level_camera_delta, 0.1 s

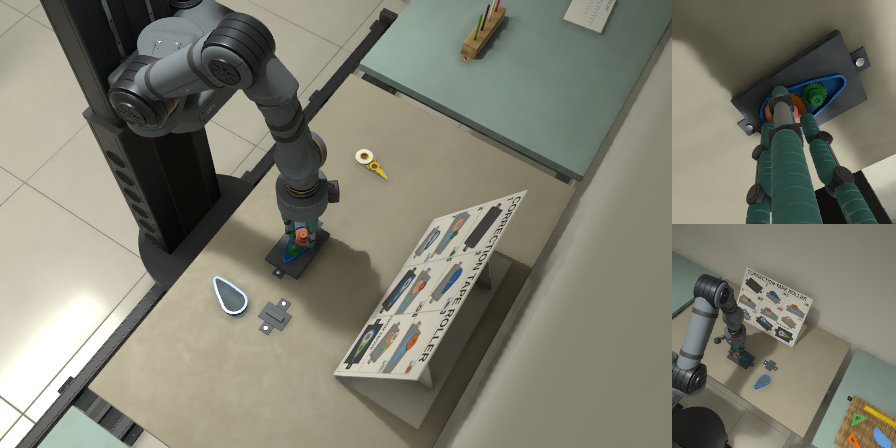R -36 1273 670, 0 100 0, -39 0 -92, 33. Camera 1308, 2 88 48, 100 -3 0

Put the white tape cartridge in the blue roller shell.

R500493500500500500507
